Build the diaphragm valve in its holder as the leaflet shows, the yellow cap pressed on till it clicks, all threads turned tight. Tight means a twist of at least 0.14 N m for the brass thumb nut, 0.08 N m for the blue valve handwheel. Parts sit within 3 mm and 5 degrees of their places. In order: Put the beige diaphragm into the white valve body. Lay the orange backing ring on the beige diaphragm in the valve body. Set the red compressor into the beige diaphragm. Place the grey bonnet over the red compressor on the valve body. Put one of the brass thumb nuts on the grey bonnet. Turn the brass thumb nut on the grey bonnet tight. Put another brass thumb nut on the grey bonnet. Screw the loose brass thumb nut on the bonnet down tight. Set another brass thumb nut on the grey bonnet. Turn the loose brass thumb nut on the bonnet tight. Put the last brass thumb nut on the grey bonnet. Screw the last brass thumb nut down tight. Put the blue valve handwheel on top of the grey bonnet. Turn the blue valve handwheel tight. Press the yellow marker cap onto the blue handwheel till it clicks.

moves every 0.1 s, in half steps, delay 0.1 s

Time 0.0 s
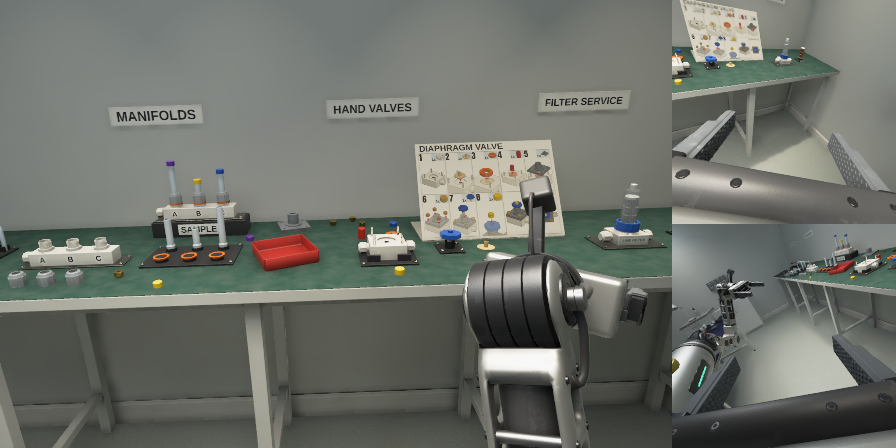C517 R700556358403517518522521595110e774610321 L561554362559530575578502438110e539601289

hold
R500498500 L500498500
R500490500e500490500 L500490500e500490500
R500480500e500480500 L500480500e500480500
R500470500e498472500 L500472500e500472500
R500464500e500464500 L500464500e500464500
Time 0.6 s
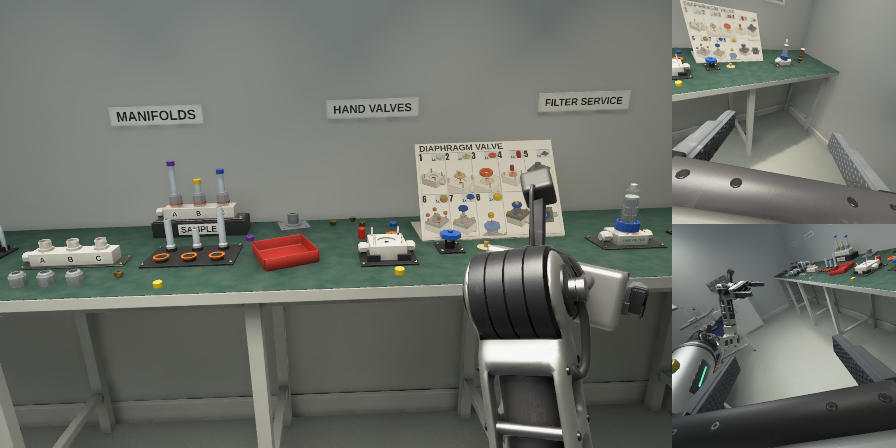C517 R700553358403517518522521595110e774608321 L561551362559530575578502438110e539599289

R500456500e502456502 L500456500e498456500
R500450500e506450503 L500450500e496450499
R500452500e504452503 L500452500e498452500
R500458500e500458500 L500458500e500458500
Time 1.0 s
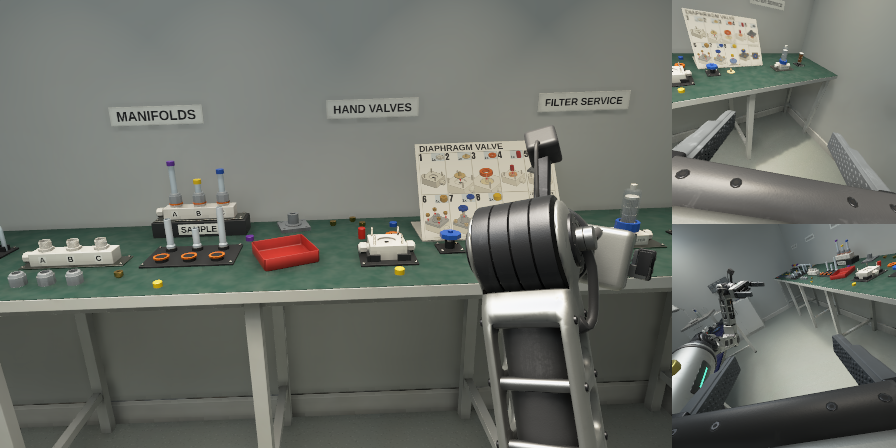C517 R700544358403517518522521595110e775598322 L561542362559530575578502438110e538589289

R500460500e498462500 L500460500e502460500
R500456500e500458500 L500456500e500458502
R500458500e500458500 L500458500e500458500
R500460500e500460500 L500460500e500458500
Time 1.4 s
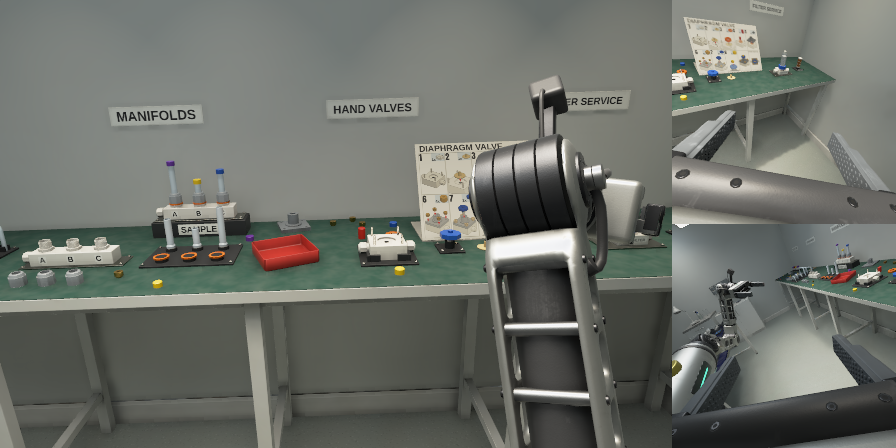C517 R700534358403517518522521595110e775589322 L561532362559530575578502438110e538580289

R500462500e500462498 L500460500e500462500
R500462500e500462498 L500462500e500462500
R500460500e500460500 L500460500e500460500
R500460500e498460500 L500460500e500460500
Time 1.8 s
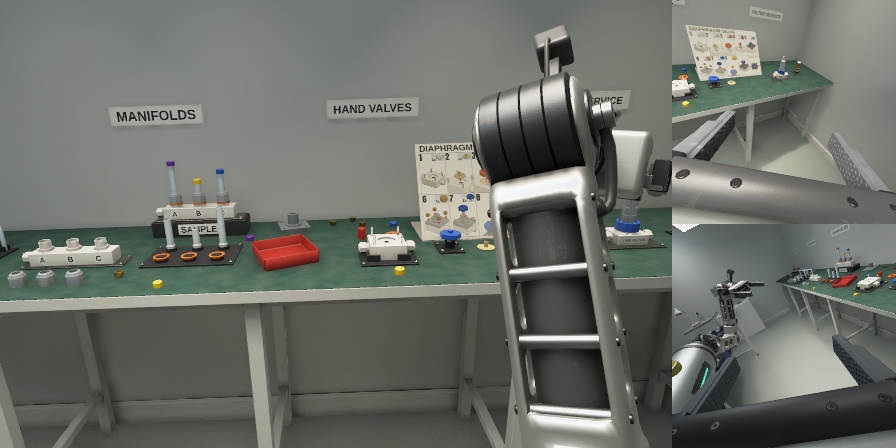C517 R700525358403517518522521595110e775580322 L561523362559530575578502438110e538571289

R500460500e498460500 L500458500e500460500
R500458500e500458500 L500458500e500458500
R500458500e500458500 L500458500e500458500
R500458500e500460500 L500460500e500460500
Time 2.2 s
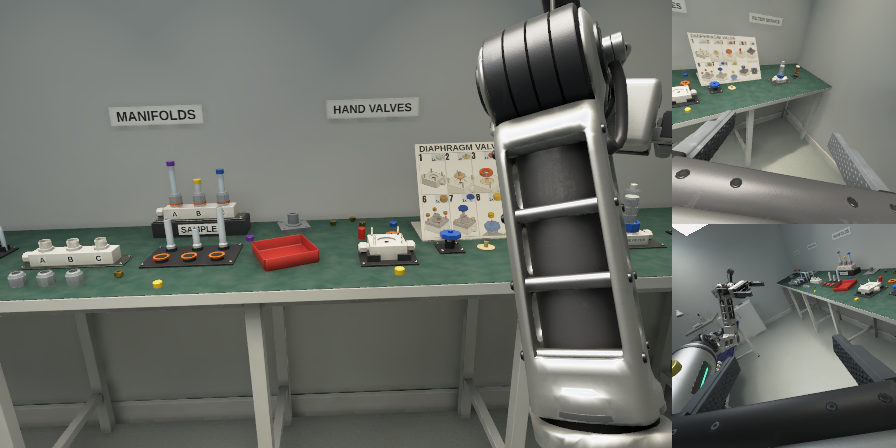C517 R700516358403517518522521595110e775571322 L561514362559530575578502438110e538562289

R500460500e500462500 L500462500e500462500
R500462500e500462500 L500462500e500462500
R500462500e500462500 L500462500e500462500
R500462500e498462498 L500462500e500462500
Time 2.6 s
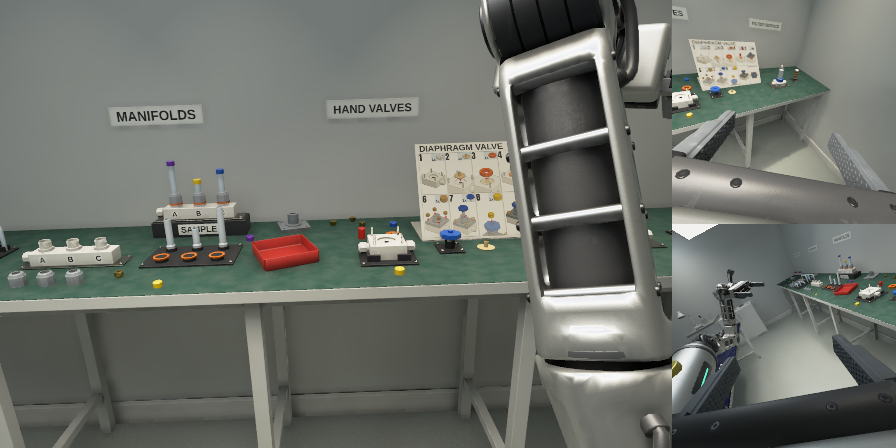C517 R700507358403517518522521595110e775562322 L561505362559530575578502438110e538553289

R500460500e500460500 L500458500e500458500
R500460500e500460500 L500460500e500460500
R500466500e498466498 L500466500e502466500
R500474500e493474493 L500476500e506474501
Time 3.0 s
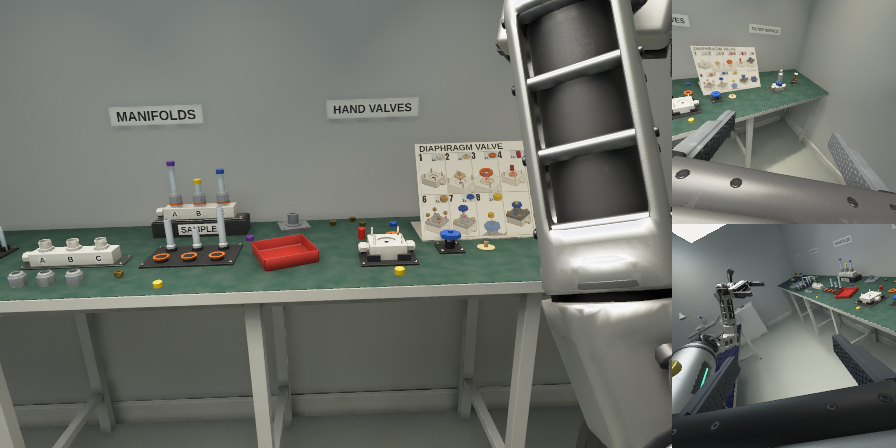C517 R700499358403517518522521595110e775553322 L561496362559530575578502438110e538544289

R500484500e495484495 L500484500e504484501
hold
hold
hold
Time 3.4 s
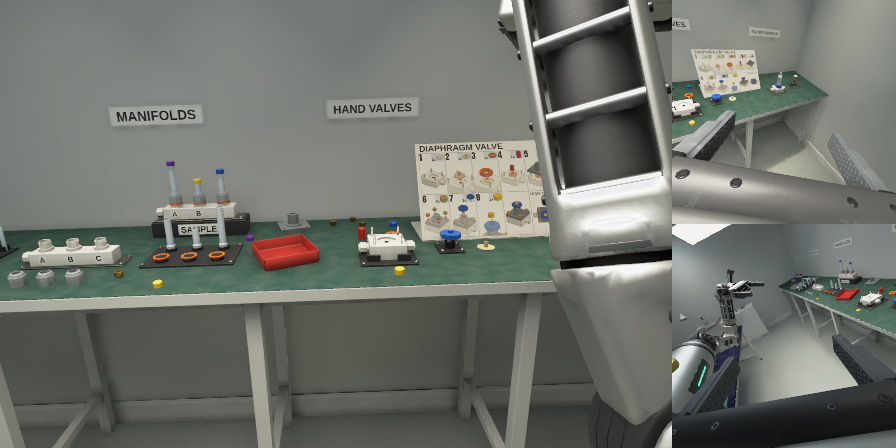C517 R700495358403517518522521595110e774550321 L561493362559530575578502438110e539541289

hold
hold
B502500502
B506500508
B511500517
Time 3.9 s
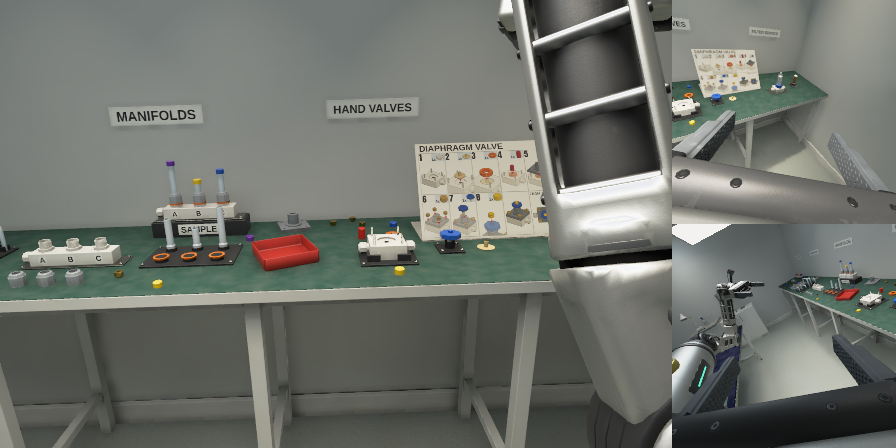C517 R700495358403517518522521595110e774549321 L561493362559530575578502438110e539541289

B517500526
L498500500 B522501533
B527501541
R498500501 B532501548
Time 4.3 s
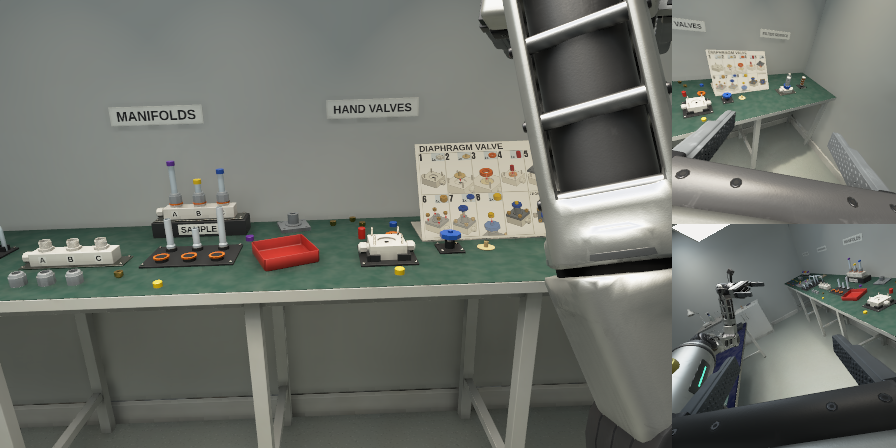C517 R693495368402517511515521597110e770549336 L555493361553530579583502444110e538541287

B537502555
B541503561
R497500501 B544503566
B547503570
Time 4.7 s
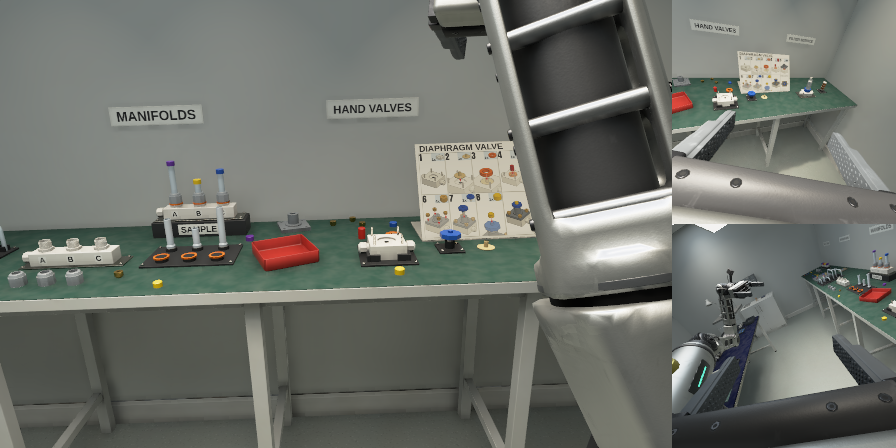C517 R675495387402517495498521598110e756549369 L540493358539530587591502458110e535541282

B550503575
L498500499 B552504578
R497500501 B553504580
B554504581
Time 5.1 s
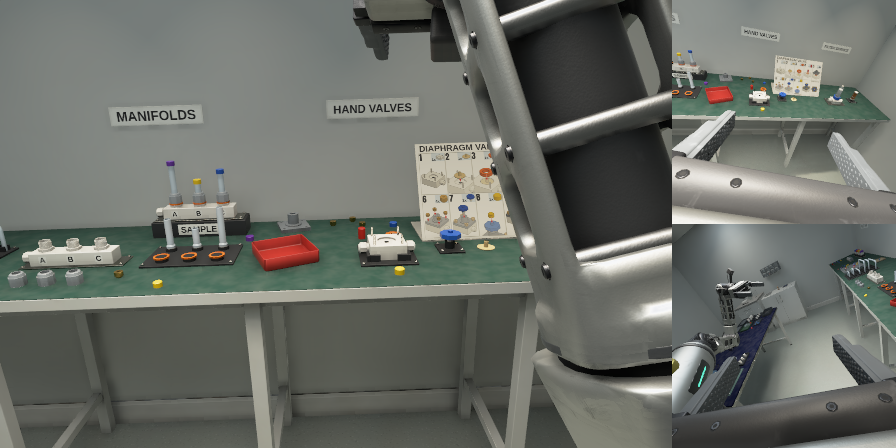C517 R646495409405517473476521595110e729549409 L521493350519530593598502480110e534541275

B554504582
B554504582
B553504580
B552504578
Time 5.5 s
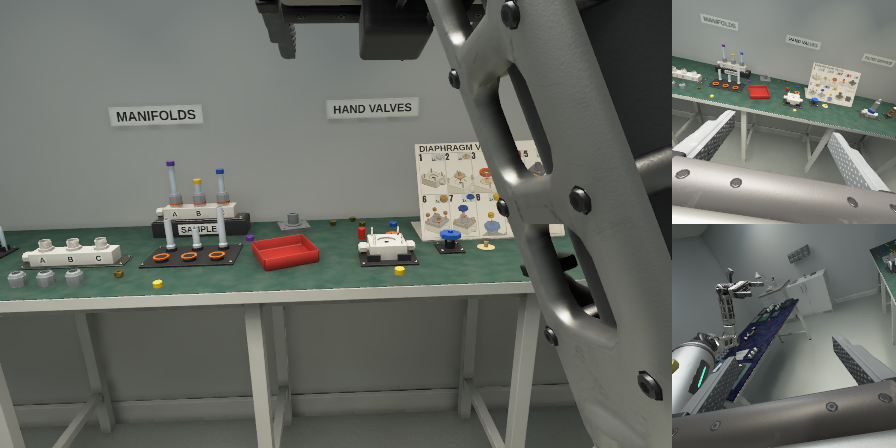C517 R610495424415517450454521586110e690549445 L503493335495530595600502504110e534541266

B550504575
B548503572
B545503567
B541502562
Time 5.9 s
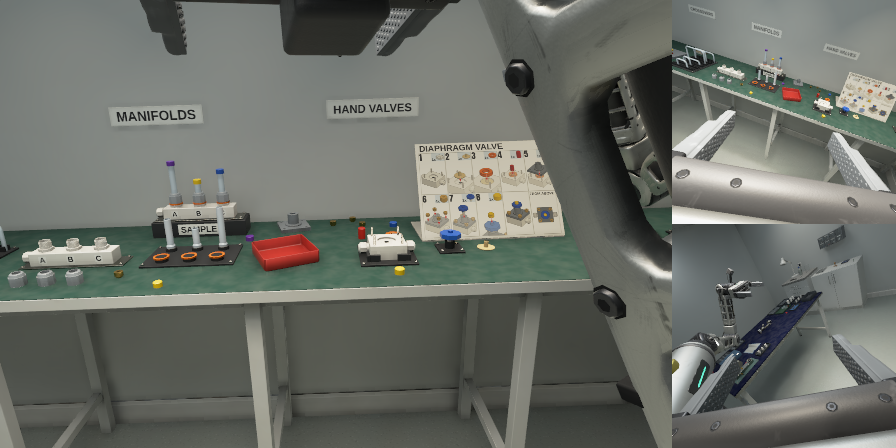C517 R573495429429517432435521573110e647549468 L490493319473530592596502527110e536541259

L500500500 B537502556
B532501549
B528501542
B523501534
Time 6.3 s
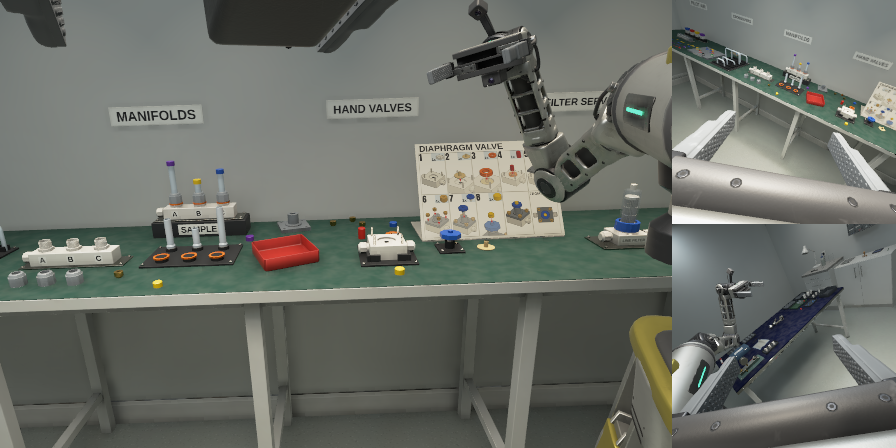C517 R545495428442517421423521561110e611549479 L482493305458530586590502544110e538541253

R502498501 L501500502 B518501526
B512500518
B506500510
R504500501 B503500502
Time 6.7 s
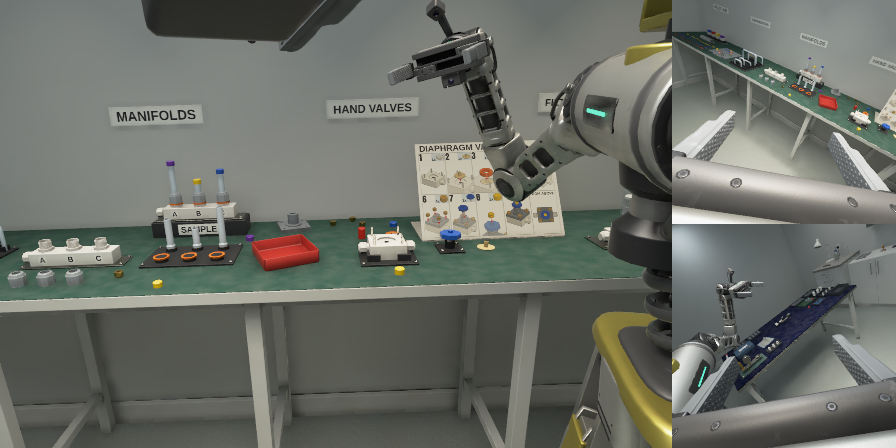C517 R533495426448517416419521554110e593549482 L479493298451530582586502551110e540541251

B504500494
B507500486
B512499477
L497500503 B517499469
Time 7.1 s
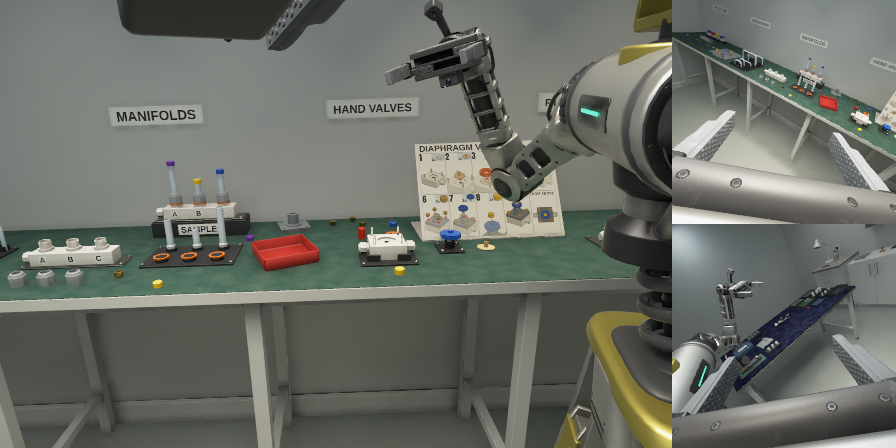C517 R532495427447517417419521555110e593549482 L477493300452530582587502550110e536541252

B521499462
B525499456
B528499449
L499500503 B531499443
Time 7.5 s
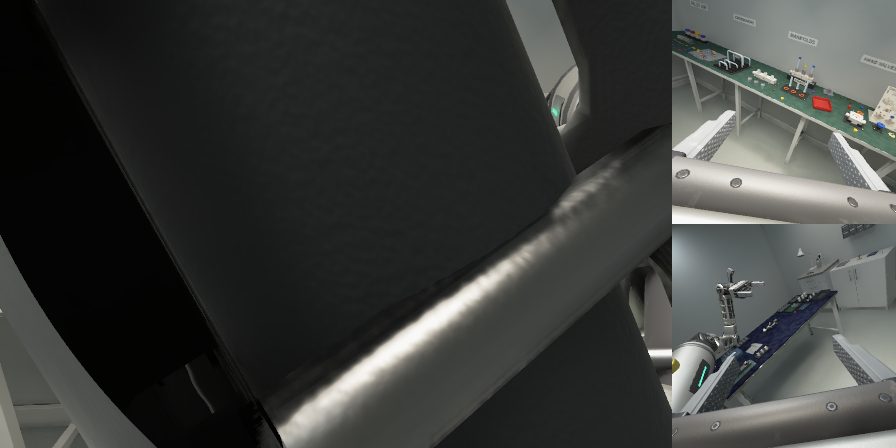C517 R531495435440517422425521563110e598549485 L464493313460530587591502541110e516540262

B534498437
R501500502 L501500502 B537498433
B540497428
B541497424
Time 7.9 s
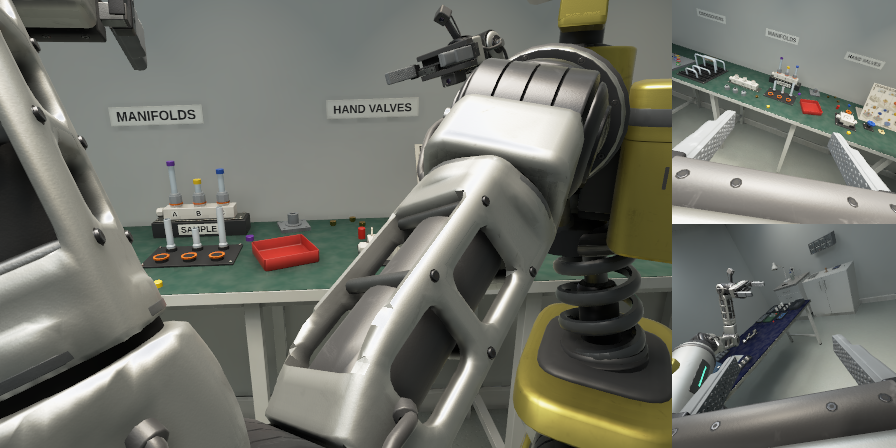C517 R532495452425517436439521577110e607549487 L442493347479530593598502522110e484540283

L499500503 B543497421
B544497420
B544497419
B544496418
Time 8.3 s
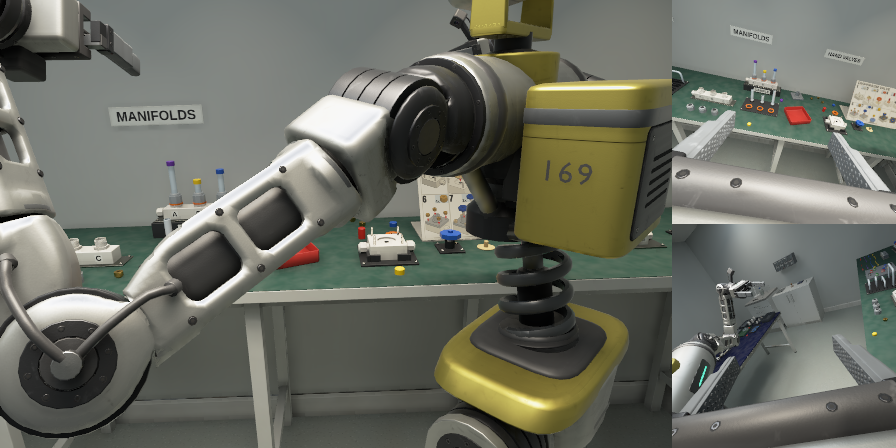C517 R538495471412517456459521589110e619549487 L425493391501530595600502498110e451540319

B545496417
B544497418
B543497421
B542497424
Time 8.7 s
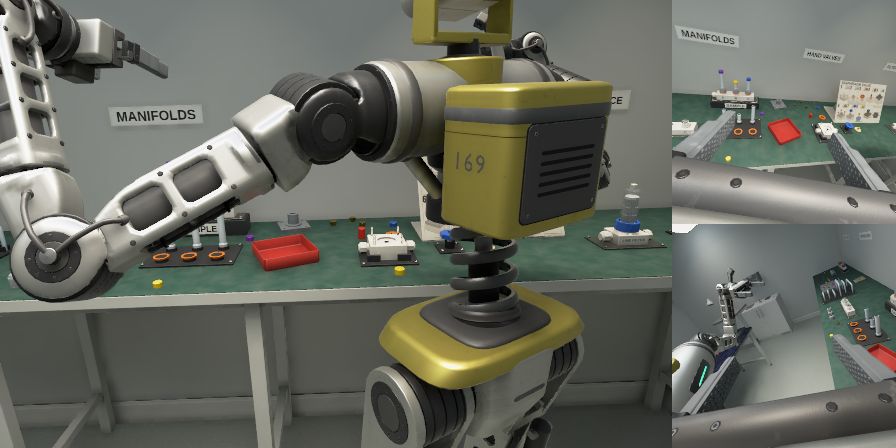C517 R548495489404517479483521596110e631549484 L419493440525530592596502473110e427540363

B540497427
B538498430
B535498435
B532498441
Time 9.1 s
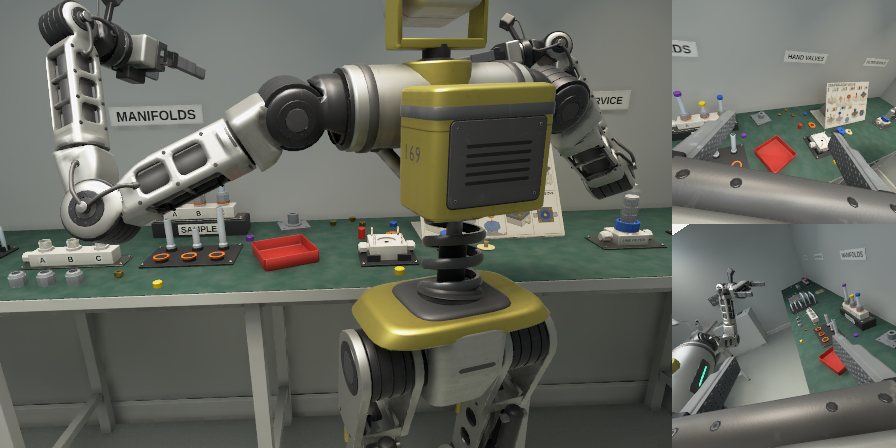C517 R562495503401517501505521598110e641549479 L425493484545530584588502452110e415540407

B529498447
B526499453
L498500498 B522499460
R498500500 B517500467
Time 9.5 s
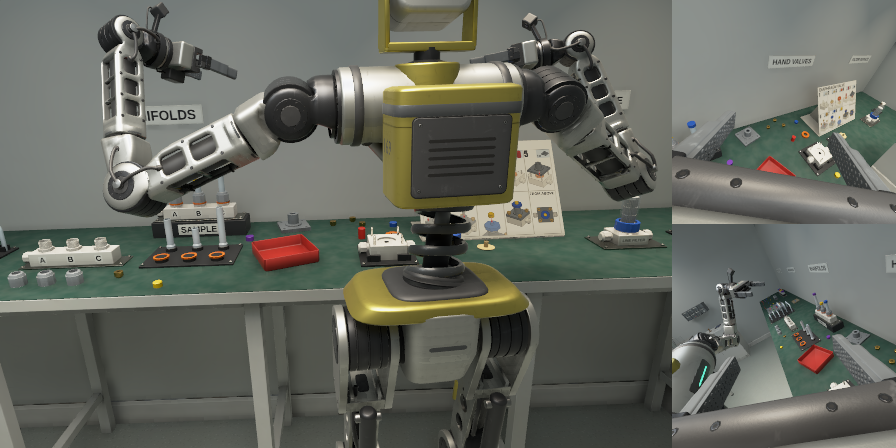C517 R573495511403517518521521596110e647549474 L435493514558530575579502438110e412540441

B513500475
L498500496 B510500482
B506500490
hold
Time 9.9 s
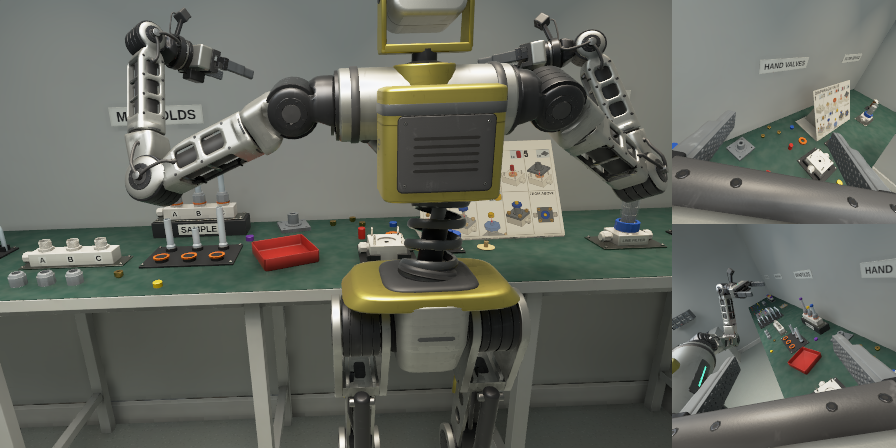C517 R579495514405517525529521594110e650549471 L441493528564530570573502432110e413540457

hold
hold
L500500500
hold
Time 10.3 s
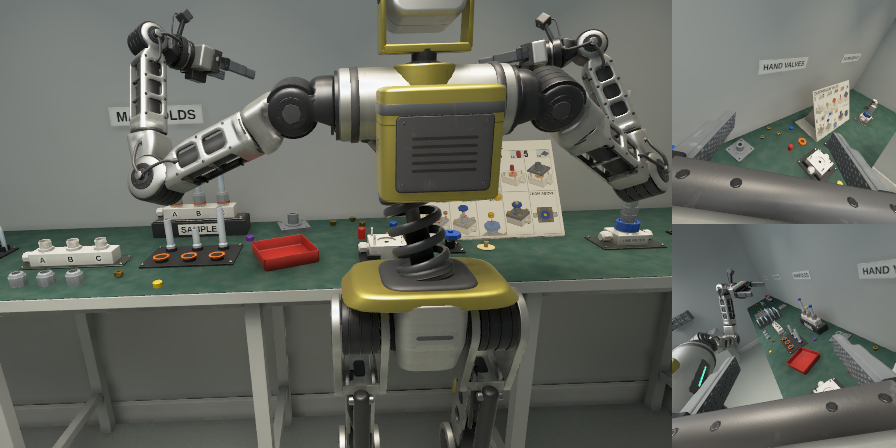C517 R579495514405517526529521593110e650549471 L442493529565530570573502432110e413541458

hold
E500501
E505516
E513544
E523578
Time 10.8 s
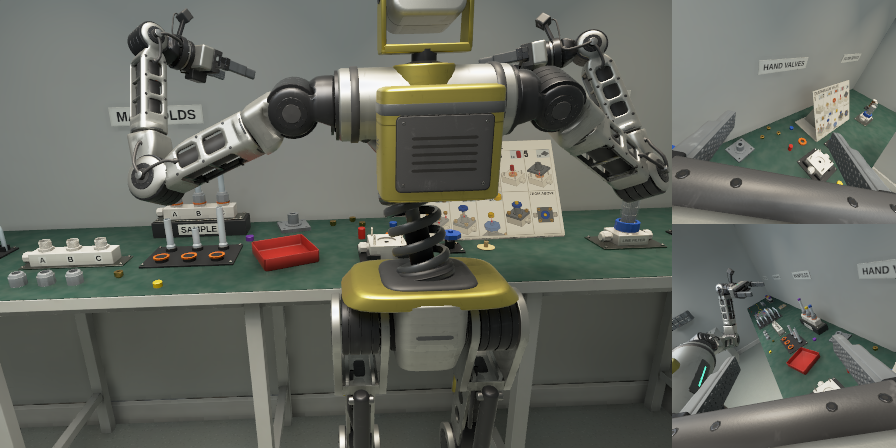C517 R579495514405517526529521593110e650549471 L442493529565530570573502432110e413541458

E531605
E534617
E532610
E525585
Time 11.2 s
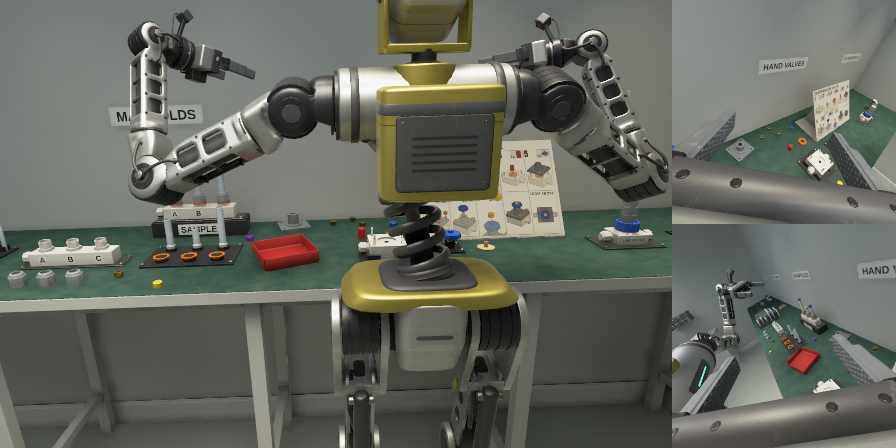C517 R579495514405517526529521593110e650549471 L442493529565530570573502432110e413541458

E515550
hold
hold
hold
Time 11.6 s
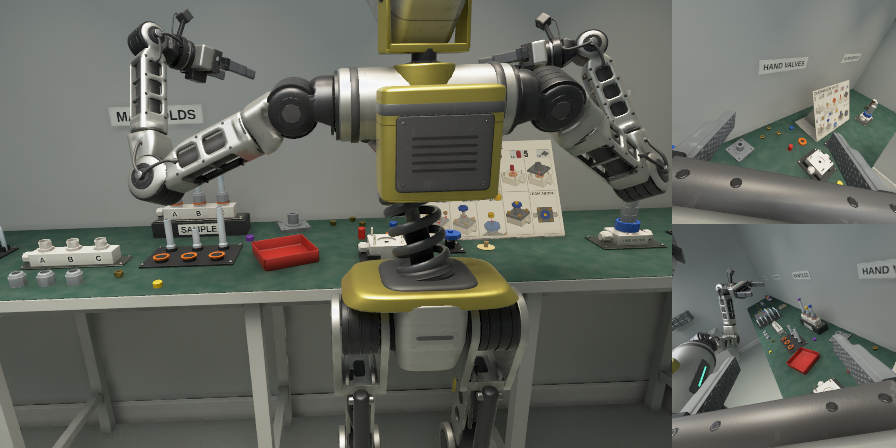C517 R579495514405517526529521593110e650549471 L442493529565530570573502432110e413541458

hold
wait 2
R507518511497504495497 L508522509495496503497
R516540522493510489489 L518546518488492505490
R525566535486516485500 L531574530479486508500
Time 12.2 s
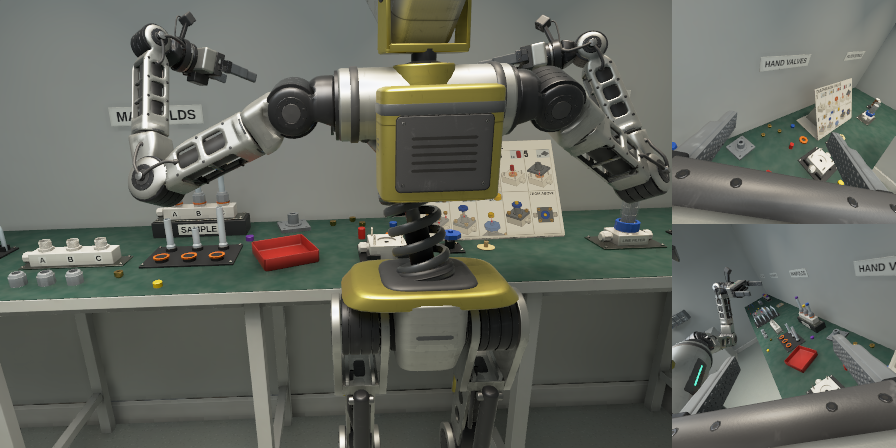C517 R580498516406520528532521592099e650550470 L443496530563533570574501433100e414541458

R533586543481520480491 L541596537472482510494
R537600551480524477500 L548608542471478512500
R539608551478528475491 L552612541471478512493
R537612551479530473500 L557612538471476512500
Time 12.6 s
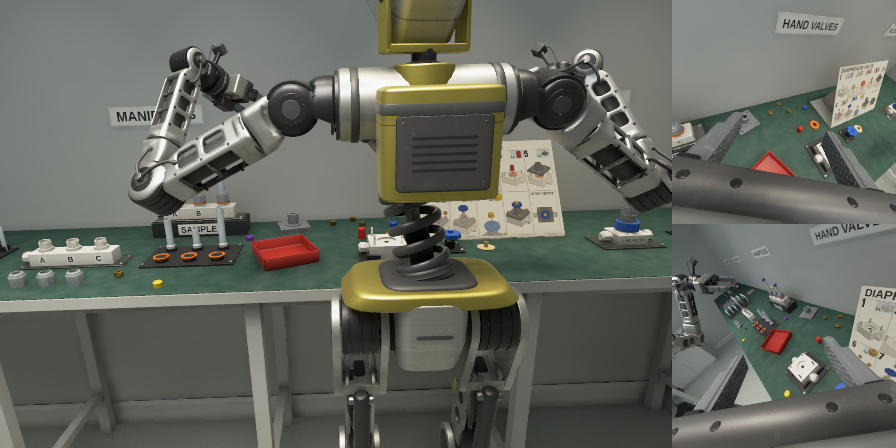C517 R588517525415537538550528582081e651552463 L452517539549552570583495445087e415544455

R532610547478530475490 L558606536474476511493
R525594537484528478500 L550588528478480510500
R519576527489524482500 L542570519483484507500e476432518
R515566521490522484500 L535562515485484508500e490464534
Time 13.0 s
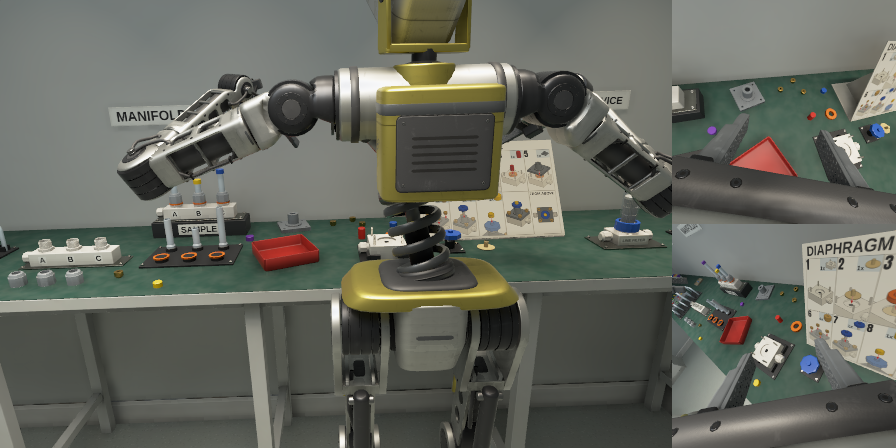C517 R594537534431555547568528567071e652552456 L463537545535566566591494458080e411536455

R513576520488524484490 L540570514483482509493e519534562
R512598522485530481500 L551586517480478511500e548580585
R513614520484536476490 L558592515480476511496
R513620512485540475500e481524494 L551580511482480511500
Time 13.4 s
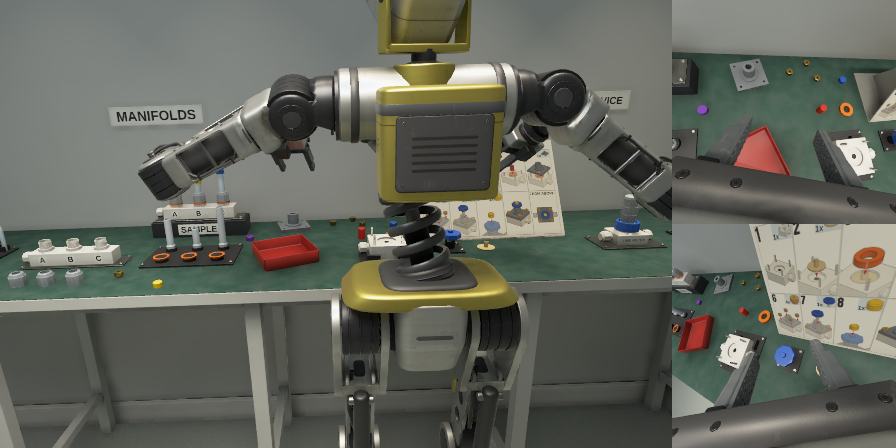C517 R597559539452570553585523547051e651553452 L474556549519578559597496474069e415540467

R511618503487542475490e469538493 L536560507487484509500
R511618497489542476500 L522540502492490506500
R511606493492538477495 L510522501497494503500
R511584491494532479500 L504508499
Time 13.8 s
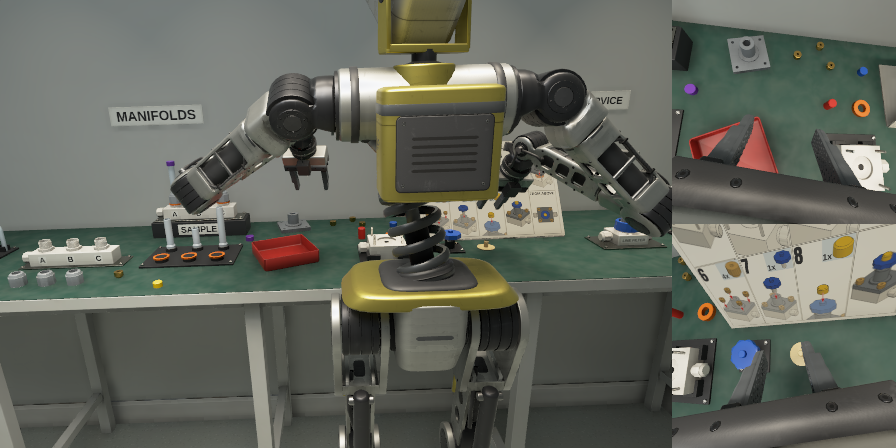C517 R599585540482582555598510517036e646560451 L481567550508584554599500485069e425550478

R511558493496524484500
R508538494498514491500
R505520497499508496500
R502508499
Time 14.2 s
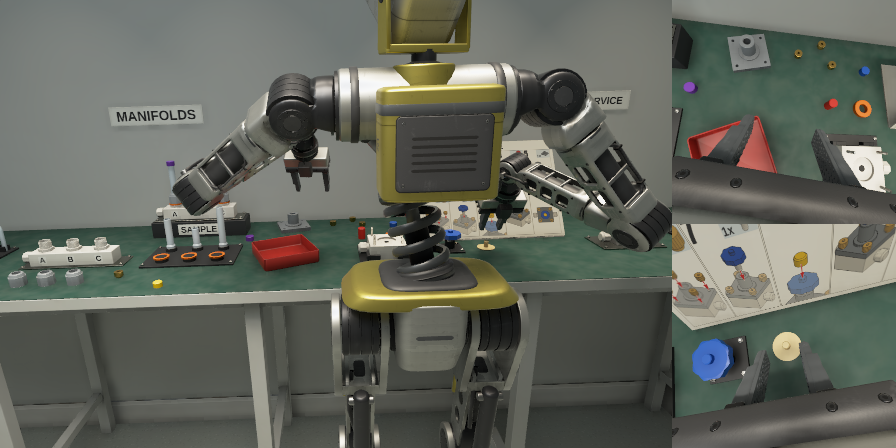C517 R601596538499584555600501501036e639566448 L482568550508584554599500486069e426551479

R500502500500500500497
R500500500500500500497
hold
hold
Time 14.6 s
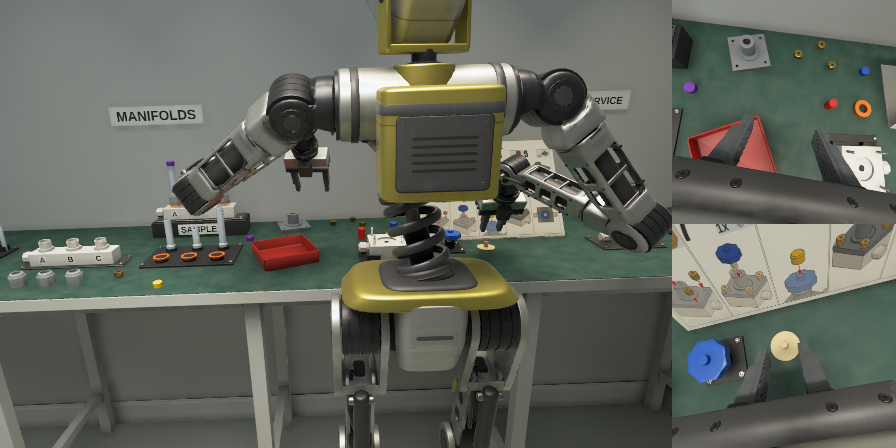C517 R601597538500584555600500500033e638567448 L482568550508584554599500486069e426551479

hold
R499514510499496498500
R498528520499494498500
R497538524501494498500
R496542520501496496500
R498540512
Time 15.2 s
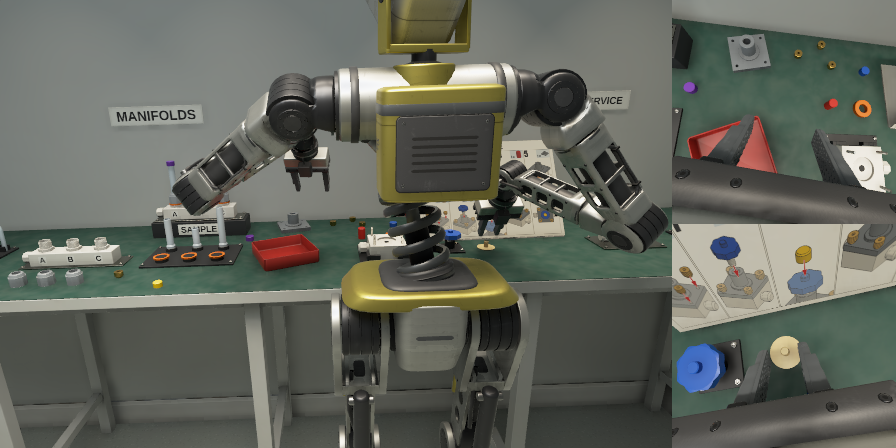C517 R601601541499584554600499503033e637568450 L482568550508584554599500486069e426551479

R499534504
R500520500499502502500
R500506500499504504474
R502500501499504504500
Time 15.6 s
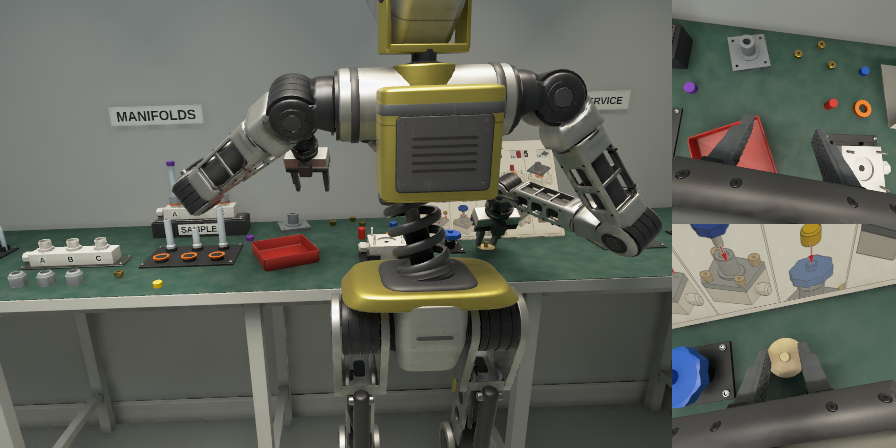C517 R600609543500584554600498504033e635569450 L482568550508584554599500486069e426551479

R500500500501504502500
hold
hold
R500500500
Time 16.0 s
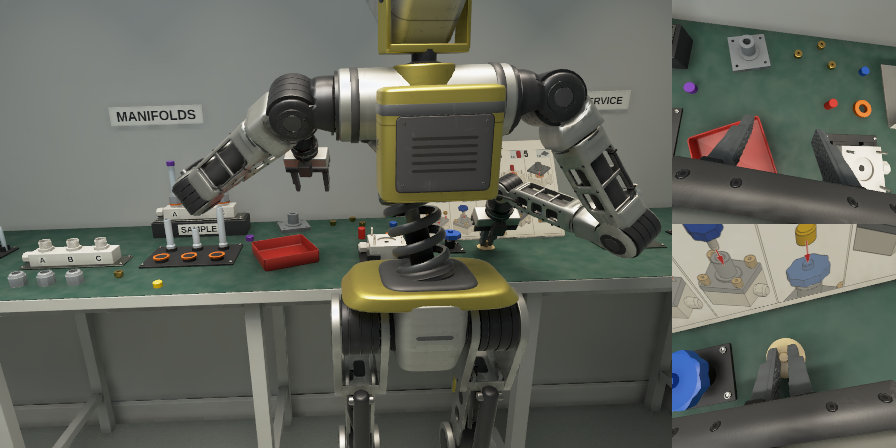C517 R600609543500584555600500501010e634570450 L482568550508584554599500486069e426551479

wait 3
R500478500
R496454499
R476428497498496499500
R449418495498490499500
